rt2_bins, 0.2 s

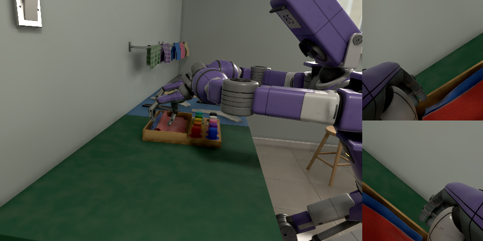R 694 -334 80, 21 2 -98, 97 14 21, 45, tips 15 17 124, 21 77 125, 4 77 125, -12 78 121. L 670 -129 73, 21 2 -98, -97 -9 -21, 46, tips 15 -16 124, 21 -77 126, 4 -77 125, -12 -77 121. Base. Camera 467 855 385, 12 -95 -29, -99 -14 6

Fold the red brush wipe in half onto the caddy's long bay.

0 127 128 143 126 134 128 135 128 128 128 128 128 128 128 128 128 128 128 128 128 128 143 128 134 128 132 128 128 128 128 128 128 128 128 128 128 128 128 128 128 128
